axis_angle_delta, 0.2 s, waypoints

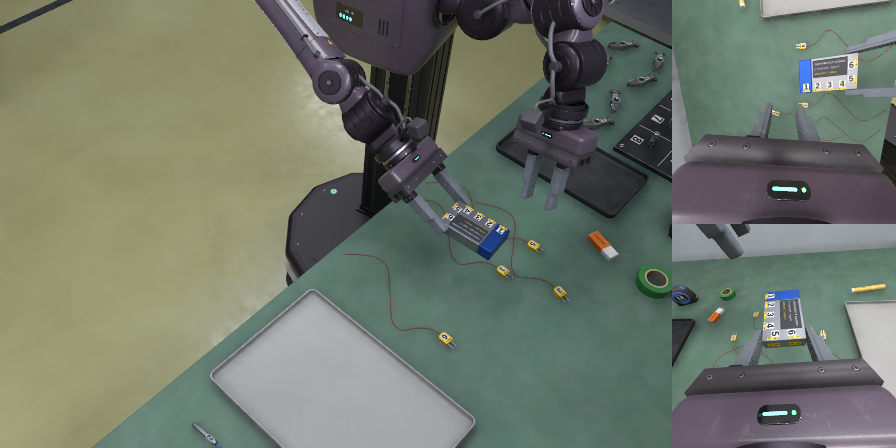R 453 357 168, 10 85 -51, 99 -12 0, 60. L 415 476 247, 32 12 -94, -28 -93 -21, 33. Camera 1217 589 1059, -55 -33 -77, -53 85 2

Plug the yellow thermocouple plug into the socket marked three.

right position: 0.0 0.0 0.0; rotation: 0.99 0.11 0.02 0.1; gripper: 3.9
left position: -0.9 1.1 -1.3; rotation: -0.07 -0.23 0.97 14.5
